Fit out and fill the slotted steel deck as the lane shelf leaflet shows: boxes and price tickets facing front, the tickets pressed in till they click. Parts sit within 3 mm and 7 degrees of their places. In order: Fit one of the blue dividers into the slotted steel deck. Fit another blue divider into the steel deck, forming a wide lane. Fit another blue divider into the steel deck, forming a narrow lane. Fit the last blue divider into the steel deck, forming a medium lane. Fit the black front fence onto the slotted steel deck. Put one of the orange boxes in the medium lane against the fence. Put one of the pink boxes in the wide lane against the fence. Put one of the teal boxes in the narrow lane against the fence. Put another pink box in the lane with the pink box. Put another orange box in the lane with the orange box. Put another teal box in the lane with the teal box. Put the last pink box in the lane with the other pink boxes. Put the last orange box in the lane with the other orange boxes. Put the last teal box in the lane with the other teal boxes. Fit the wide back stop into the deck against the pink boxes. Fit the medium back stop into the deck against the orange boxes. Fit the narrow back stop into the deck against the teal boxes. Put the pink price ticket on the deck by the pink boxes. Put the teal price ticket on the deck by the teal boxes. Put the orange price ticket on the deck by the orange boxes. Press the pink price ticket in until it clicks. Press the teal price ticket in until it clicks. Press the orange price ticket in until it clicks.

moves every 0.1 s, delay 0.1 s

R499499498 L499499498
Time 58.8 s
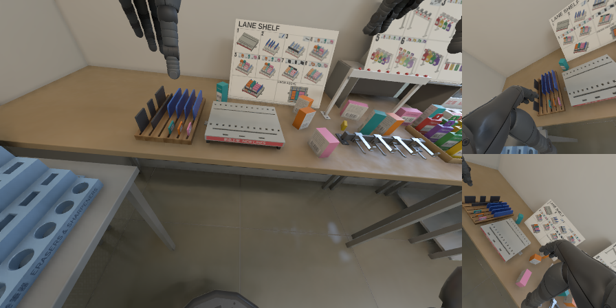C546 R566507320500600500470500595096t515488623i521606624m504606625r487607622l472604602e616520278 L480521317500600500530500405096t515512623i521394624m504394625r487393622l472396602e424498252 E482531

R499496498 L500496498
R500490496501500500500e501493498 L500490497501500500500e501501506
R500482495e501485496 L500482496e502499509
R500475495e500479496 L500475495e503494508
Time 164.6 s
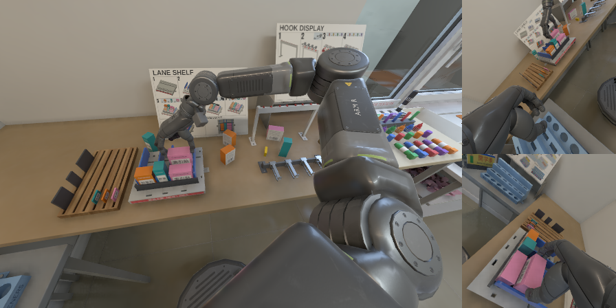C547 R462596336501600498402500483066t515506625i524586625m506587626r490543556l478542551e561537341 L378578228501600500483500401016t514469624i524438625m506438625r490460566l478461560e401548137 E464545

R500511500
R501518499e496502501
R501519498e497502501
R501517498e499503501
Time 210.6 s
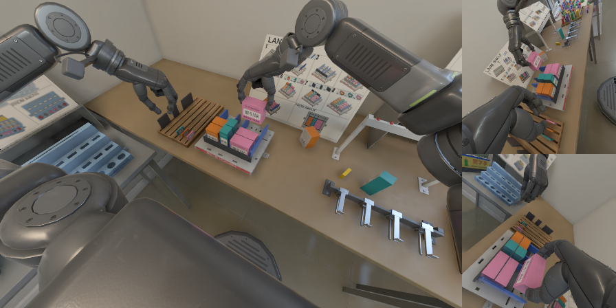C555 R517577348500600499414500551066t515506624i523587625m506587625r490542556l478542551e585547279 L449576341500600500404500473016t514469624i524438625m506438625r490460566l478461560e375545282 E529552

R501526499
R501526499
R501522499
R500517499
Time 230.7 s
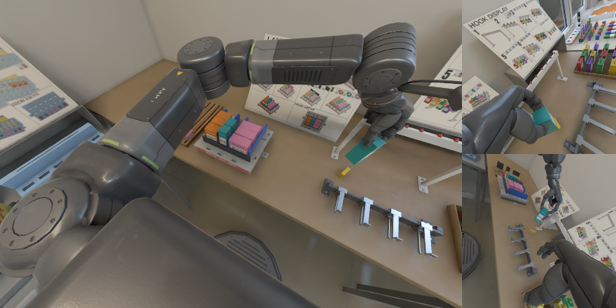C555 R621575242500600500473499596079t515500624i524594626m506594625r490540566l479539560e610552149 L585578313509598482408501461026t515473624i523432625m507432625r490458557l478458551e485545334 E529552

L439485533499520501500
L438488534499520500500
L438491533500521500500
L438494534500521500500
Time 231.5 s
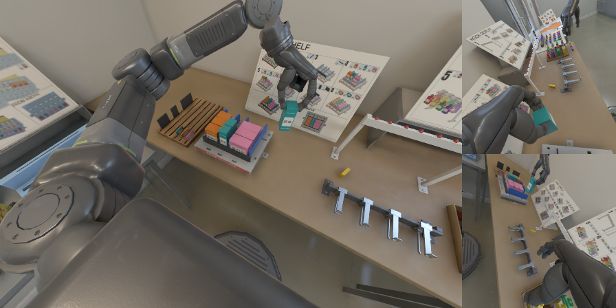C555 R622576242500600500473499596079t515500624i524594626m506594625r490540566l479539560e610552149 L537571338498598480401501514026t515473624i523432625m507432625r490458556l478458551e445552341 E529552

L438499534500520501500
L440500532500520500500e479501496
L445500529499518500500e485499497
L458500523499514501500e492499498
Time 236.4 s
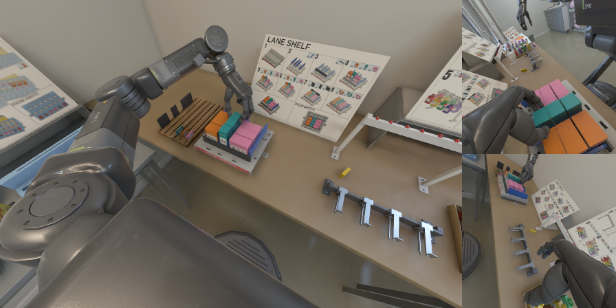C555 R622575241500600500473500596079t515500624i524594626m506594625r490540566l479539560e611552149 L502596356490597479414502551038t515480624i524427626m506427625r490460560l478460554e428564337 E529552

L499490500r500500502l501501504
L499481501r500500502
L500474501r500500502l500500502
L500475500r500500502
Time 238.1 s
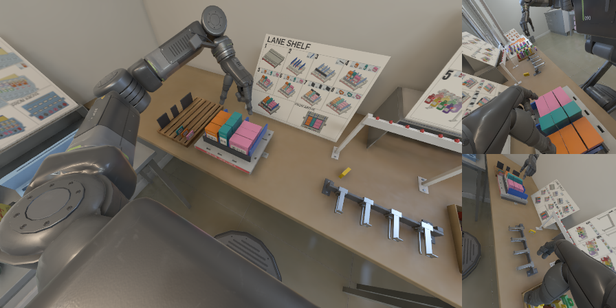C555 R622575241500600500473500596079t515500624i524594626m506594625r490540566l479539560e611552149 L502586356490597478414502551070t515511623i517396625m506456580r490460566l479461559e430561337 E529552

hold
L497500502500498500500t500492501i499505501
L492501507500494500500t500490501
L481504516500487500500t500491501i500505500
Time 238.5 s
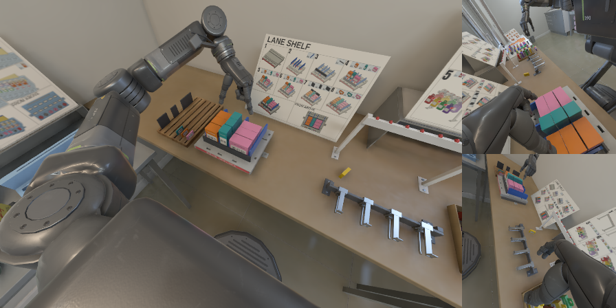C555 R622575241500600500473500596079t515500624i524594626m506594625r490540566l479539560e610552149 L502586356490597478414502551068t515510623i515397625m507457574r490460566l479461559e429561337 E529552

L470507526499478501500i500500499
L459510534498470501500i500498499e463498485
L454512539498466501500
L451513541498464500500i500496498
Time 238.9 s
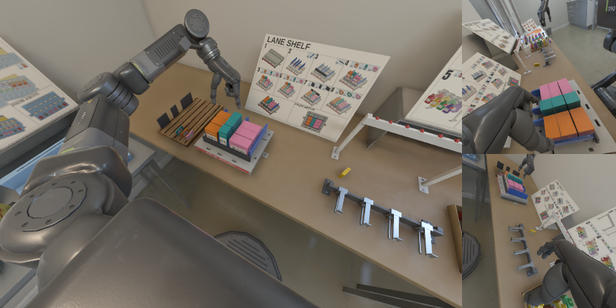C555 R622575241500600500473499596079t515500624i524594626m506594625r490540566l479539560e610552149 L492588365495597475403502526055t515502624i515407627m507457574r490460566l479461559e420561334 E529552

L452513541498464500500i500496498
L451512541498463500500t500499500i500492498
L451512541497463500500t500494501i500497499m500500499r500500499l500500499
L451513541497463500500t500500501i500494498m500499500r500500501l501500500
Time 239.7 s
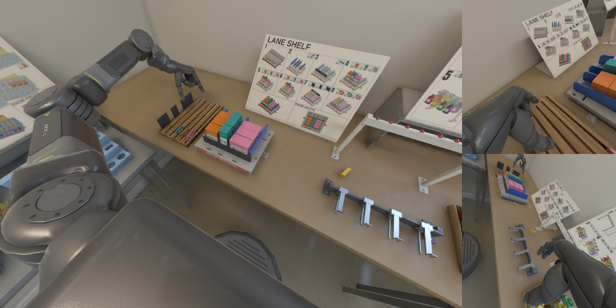C555 R622575241500600500473500596079t515500624i524594626m506594625r490540566l479539560e611552149 L455599397522595476426500433054t515501625i515407627m507456574r490460566l479461559e400561322 E529552

L476507521499481500500i500496498
L487503512500489500500t500498500i500493498
L496501505t500492501i500499500m500500498r500499498l501500499
Lt501486501i500505501m500500497r500500497l501500497
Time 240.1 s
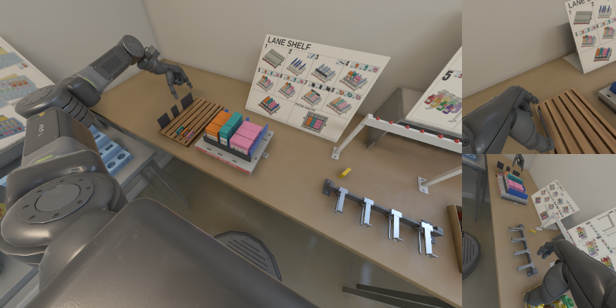C555 R622575241500600500473500596079t515500624i524594626m506594625r490540566l479539560e611552149 L444602406529594482448500414055t515501624i515407627m507457574r490460566l478461560e399560320 E529552

Lt500486501i500509501m500500497r500500497
Lm500500497r500500497l501500497
Lt500512499i500489497m500500503r500500502l500500502
Lt500515499i500490497
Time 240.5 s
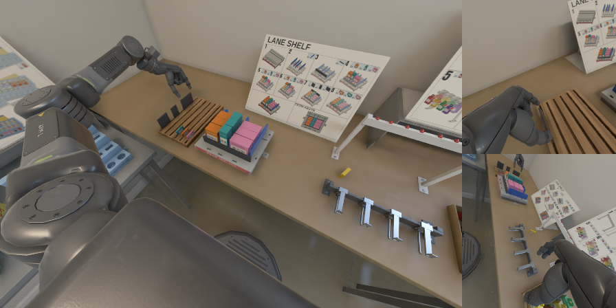C555 R622575241500600500473500596079t515500624i524594626m506594625r490540566l479539560e611552149 L444602407530594483449500414036t515487626i515414628m507456571r490460563l479461557e399560320 E529552

Lr500500502l500500502
L502499500r500500501l500500501
hold
hold
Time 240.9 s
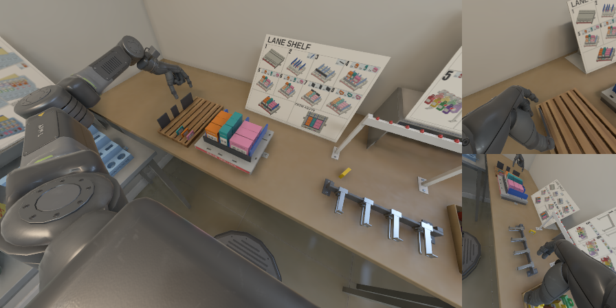C555 R622575241500600500473500596079t515500624i524594626m506594625r490540566l479539560e611552149 L444602407530594483449500414056t515501625i515405625m507457575r490460566l479461559e399560320 E529552

hold
L500508501499499499500
L499516502
L499520502499499499500
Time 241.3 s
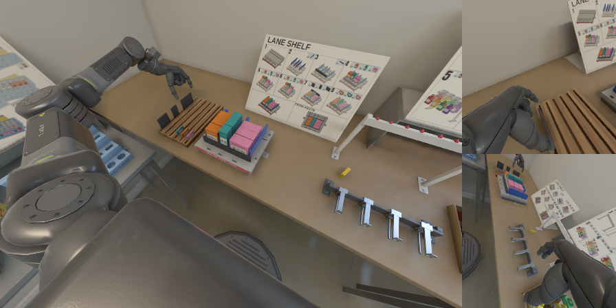C555 R622575241500600500473500596079t515500624i524594626m506594625r490540566l479539560e611552149 L444605407531594482450500414056t515502625i515404625m507457575r490460566l479461560e399561320 E529552

L500516501t500498500i500504500
L500509500t500493500i500506500
L501503500t500491500i500506500
Lt500497500i500506500
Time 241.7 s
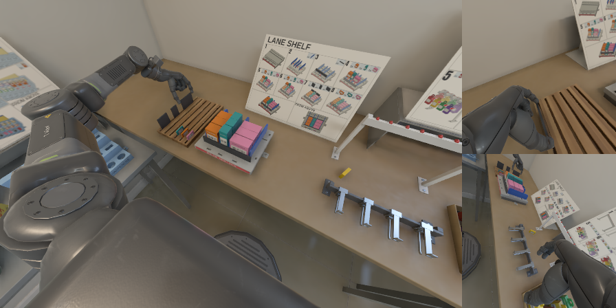C555 R622575241500600500473500596079t515500624i524594626m506594625r490540566l479539560e611552149 L444609407531593482450500413050t515498625i515409625m507457575r490460566l479461560e399562320 E529552

Lt500501500i500502500
Lt500497500i500506500m500500499
Lt500490500i500509500m500500497r500500498l500499498
Lt500487500i500512500r500500497l501500497
Lm500500497l501500497
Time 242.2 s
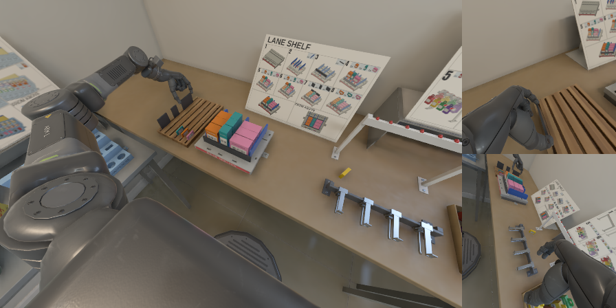C555 R622575241500600500473500596079t515500624i524594626m506594625r490540566l479539560e611552149 L444609407531593482450500413046t515496625i515412625m507456573r490460565l479461558e399562320 E529552

Lt501487500i501513500m500500497r500500497l501499497
L500499500m500500497r500500497l501500497
L500495500m500500497l500500498
L500490500t500487500m500500497r500500497l500500498
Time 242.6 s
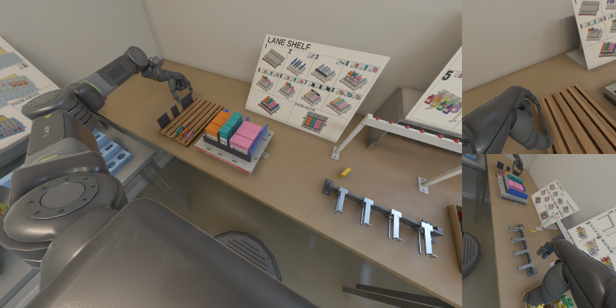C555 R622575241500600500473500596079t515500624i524594626m506594625r490540566l479539560e611552149 L444609407531593482450500413046t515495625i515412625m507456570r490460561l479460555e399562320 E529552

L500480501
L501470501m500500497r500499497l500499498
L501455500
L501442500m500500497l500499498
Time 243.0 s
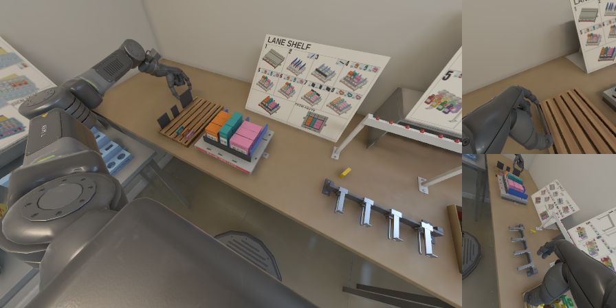C555 R622575241500600500473500596079t515500624i524594626m506594625r490540566l479539560e611552149 L444603407531593482450500413046t515495625i515412625m507456566r491460559l479460553e399561321 E529552

L500433500m500499498r499499499
L502432499499501500500
L508437495499504500500e513478510
L517446490500509500500m500499499r500498499l500499500
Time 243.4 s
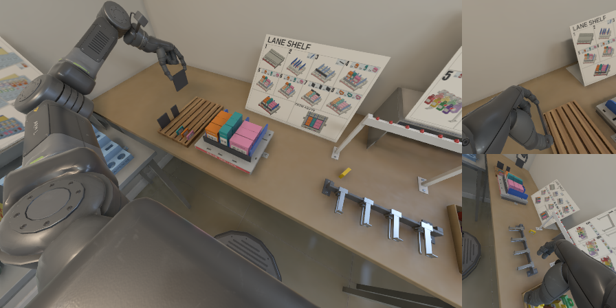C555 R622575241500600500473500596079t515500624i524594626m506594625r490540566l479539560e611552149 L444578407531593482450500413046t515495625i515412625m507456563r490459557l479459551e402555323 E529552

L532465480500518500500
L546482470500527500500
L555495464500533501500
L557498462500534500500
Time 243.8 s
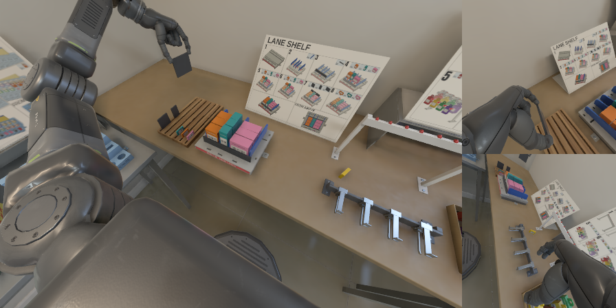C555 R622576242500600500473500596079t515500624i524594626m506594625r490540566l479539560e611552149 L458563398525593474428500430047t515495625i515412625m507455563r490457556l478458551e409550328 E529552

L558500461500534500500
L559500461500534500500e526501513
L560500460500534500500e532499516
L559499461500534500500e538500516
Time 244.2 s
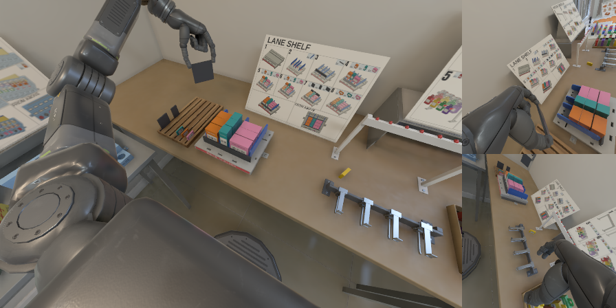C555 R622576241500600500473500596079t515500624i524594626m506594625r490540566l479539560e611552149 L477563384512594467406500465047t515495625i515412625m507455563r490457556l478458551e416551332 E529552

L558500460500534500500e542500516
L557500460500534500500e546499514
L557500460500533500500e552499513
L556502461500532499500e554499510
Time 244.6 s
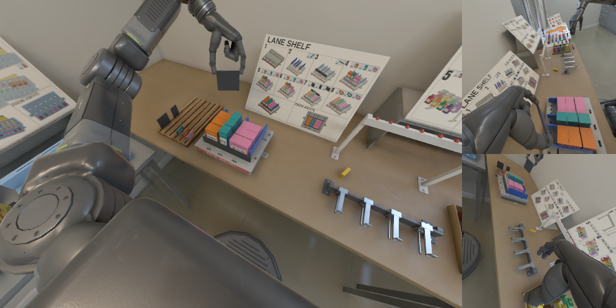C555 R622575241500600500473500596079t515500624i524594626m506594625r490540566l479539560e611552149 L499563368496594466401499511047t515495625i515412625m507455563r490457556l478458551e431550338 E529552

L546515468500527499500
L534530476500520499500
L517546488500511500500
L505552495
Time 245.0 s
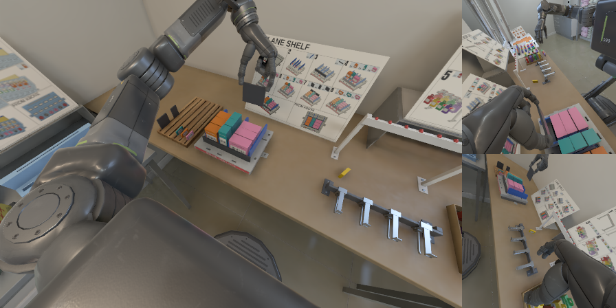C555 R622576241500600500473500596079t515500624i524594626m506594625r490540566l479539560e610552149 L517569355484594470412499547047t515495625i515412625m507455563r490457556l478458551e449552341 E529552

L499543500
L498528500
L499512500e497503500
hold
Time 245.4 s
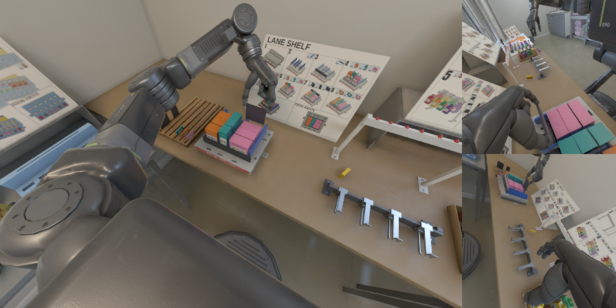C555 R622575241500600500473500596079t515500624i524594626m506594625r490540566l479539560e611552149 L520586354483594471414500550047t515495625i515412625m507455563r490457556l478458551e448562340 E529552

hold
hold
hold
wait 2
L497500500
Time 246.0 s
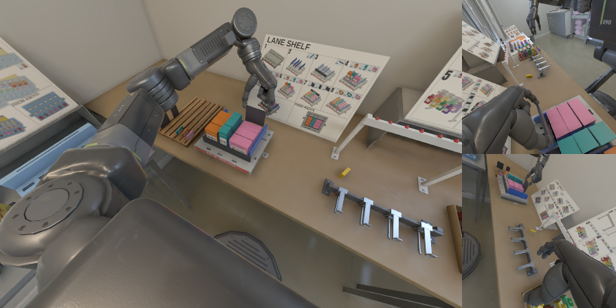C555 R622576241500600500473500596079t515500624i524594626m506594625r490540566l479539560e610552149 L519587354483594471413500550047t515495625i515412625m507455563r490457556l478458551e448561341 E529552

hold
hold
hold
L499501500497500501500
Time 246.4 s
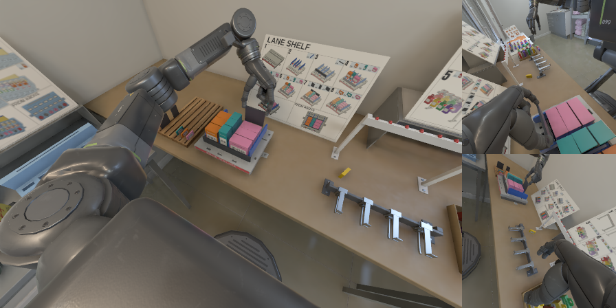C555 R622576241500600500473500596079t515500624i524594626m506594625r490540566l479539560e610552149 L519587354483594471413500550047t515495625i515412625m507455563r490457556l478458551e447561341 E529552

L500503501495499502500
L500507501495499502500
L500511501497500501500
L499517499
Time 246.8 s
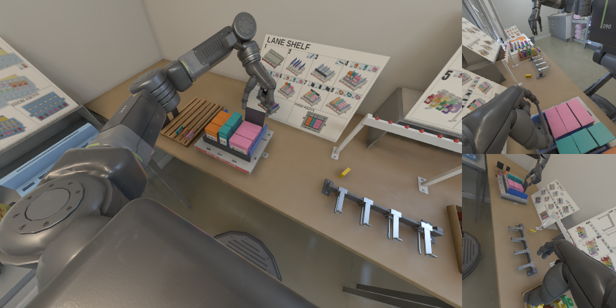C555 R622576241500600500473500596079t515500624i524594626m506594625r490540566l479539560e610552149 L519589354481592466413500549047t515495625i515412625m507455563r490457556l478458551e449562341 E529552

L498522498
L497523498
L498521499
L499516500
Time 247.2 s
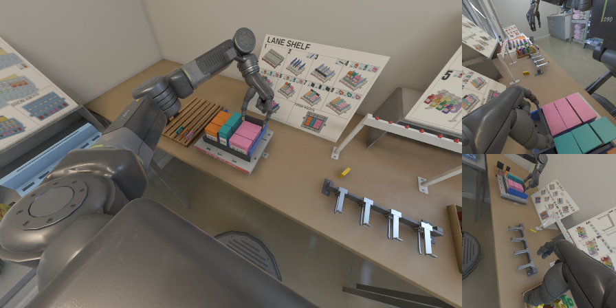C555 R622576241500600500473500596079t515500624i524594626m506594625r490540566l479539560e610552149 L519597353481592465413501550047t515495625i515412625m507455563r490457556l478458551e449566340 E529552

L499511500
L499505500
hold
hold
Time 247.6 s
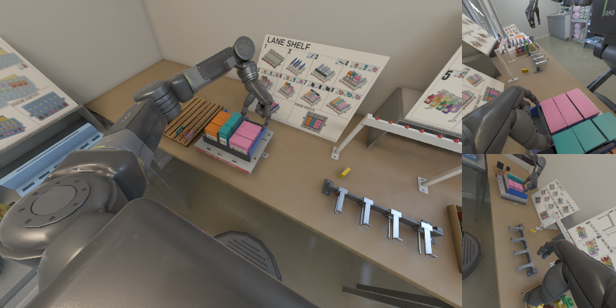C555 R622576241500600500473500596079t515500624i524594626m506594625r490540566l479539560e610552149 L519601353481592465413501550047t515495625i515412625m507455563r490457556l478458551e448569340 E529552

L498502499501500500500
L498505499501500499500t501490500i500510500
L498504499501500499500t500497500i500503500
Lt500501500i500499500
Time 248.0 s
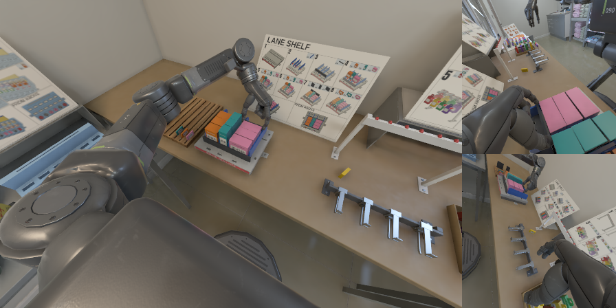C555 R622576241500600500473500596079t515500624i524594626m506594625r490540566l479539560e610552149 L519603353481592466413501550047t515496624i515412625m507455563r490457556l478458551e447569339 E529552

Lt500501500i500499500
Lt500502500i500498500
Lt500502500i500498500
Lt500504500i500496500
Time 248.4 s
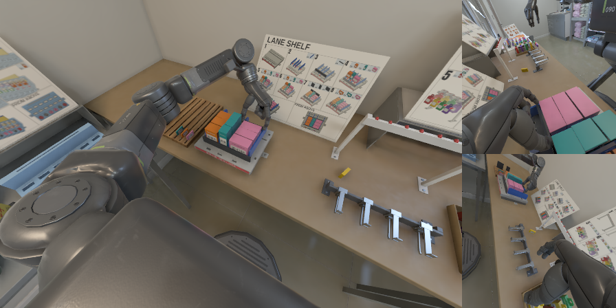C555 R622576241500600500473500596079t515500624i524594626m506594625r490540566l479539560e610552149 L519603353481592467413501550050t514498624i515410625m507455563r490457556l478458551e447570339 E529552

hold
hold
hold
L499499500
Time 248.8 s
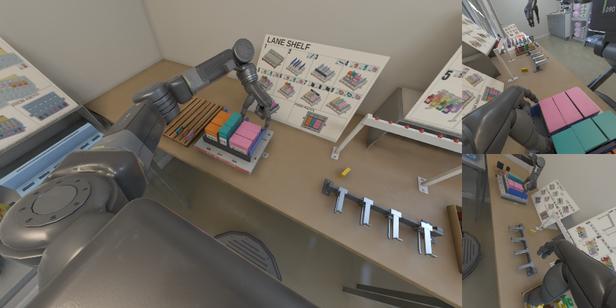C555 R622576241500600500473500596079t515500624i524594626m506594625r490540566l479539560e610552149 L519603353481592467413501550055t514501624i515407625m507455563r490457556l478458551e447570339 E529552

L499493500
L499484500t501497500i500505500m500502512r500503510l501503509
L499470501500499500500t501495500i500507500e500484503
L495462501500498500500i500507500e496480503
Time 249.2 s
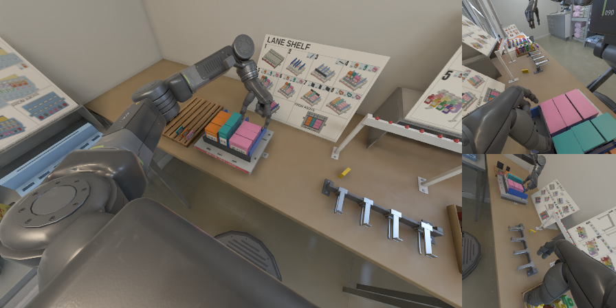C555 R622576241500600500473500596079t515500624i524594626m506594625r490540566l479539560e610552149 L519599353482592467413501550052t514500624i515409625m507457568r490459561l479460555e447569340 E529552

L480465504501491500500t500495500l500500502
L462477508500483500500t500495500
L445490513500475500500t500498500i500504500
L436499514500471499500t501494500i501508500m500500498r500499498l500499498
